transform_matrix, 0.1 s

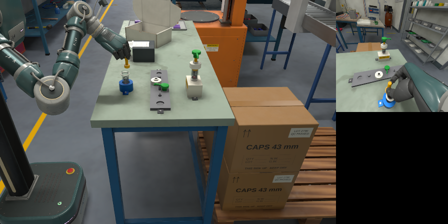R 510 -7 146, 27 38 -88, 81 -58 0, 1, tips 15 34 124, 16 55 126, 7 45 63, -10 43 56, -22 42 51. Base. Camera 620 -1001 554, 5 83 -56, 100 -5 2
matrix: 0.511 0.815 0.274 0.510 0.718 -0.580 0.385 -0.007 0.472 0.000 -0.881 0.146; gripper: 0.001; thumb: 0.015 0.034 0.124; index: 0.016 0.055 0.126; middle: 0.007 0.045 0.063; ring: -0.010 0.043 0.056; little: -0.022 0.042 0.051
base: 0.000 0.000 0.000

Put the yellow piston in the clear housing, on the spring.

matrix: 0.513 0.815 0.269 0.501 0.720 -0.579 0.383 -0.014 0.468 -0.003 -0.884 0.142; thumb: 0.016 0.045 0.121; index: 0.018 0.043 0.122; middle: 0.007 0.044 0.063; little: -0.021 0.042 0.050
